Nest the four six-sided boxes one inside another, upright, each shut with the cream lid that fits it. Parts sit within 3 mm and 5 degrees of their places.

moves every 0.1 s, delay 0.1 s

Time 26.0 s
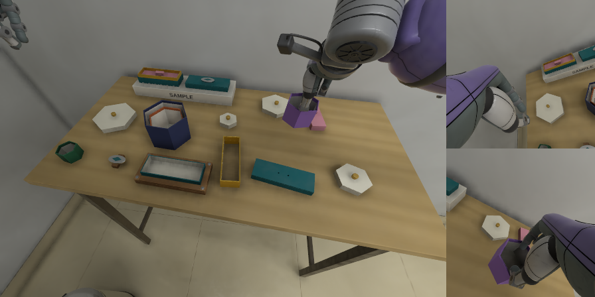C551 R542568338500600500534500594019t517529620i515582626m506544575r490540566e604523285 L413532334500600500516500401000t515464624i516443625m506456574r490460566e382514249

R447497506500487500500
R446499505500486500500
R446500506501486500500
R445500506501486501500e463496520
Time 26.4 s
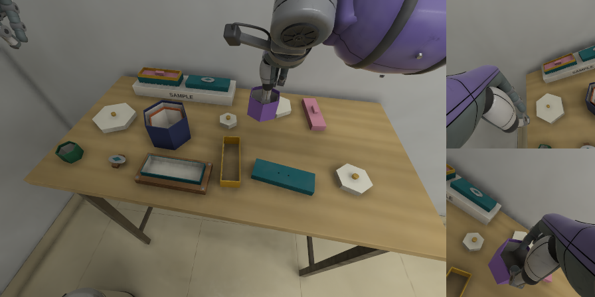C551 R520566341501600500516500599019t517529620i515583626m506544575r490540566e589521297 L413532334500600500516500401000t515464624i516443625m506456574r490460566e383514249

R445500506500486501500
R447500506500486500500
R446501506500486500500
R446500506501487501500
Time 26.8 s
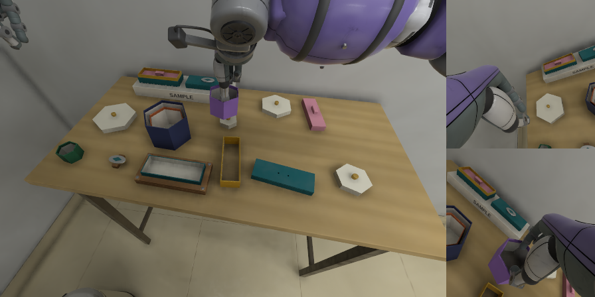C551 R496566343501600500495500600019t517529620i515583626m506544575r490540566e572520305 L413532334500600500516500401000t515464624i516443625m506456574r490460566e382514249

R446500506501487501500
R448501506500488501500
R451502505500490500500
R459503505501493500500
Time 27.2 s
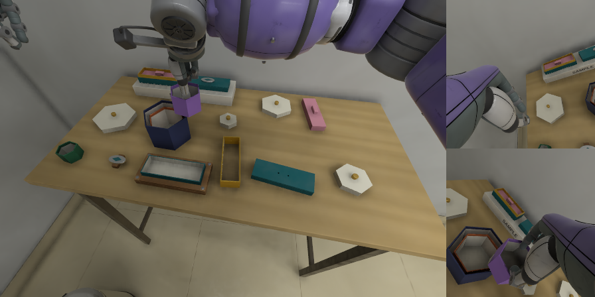C551 R474566346500600500477500597019t517529620i515583626m506544575r490540566e554521309 L413532334500600500516500401000t515464624i516443625m506456574r490460566e382514249

R470505504501495501500
R481505503501497501500
R491504501
hold
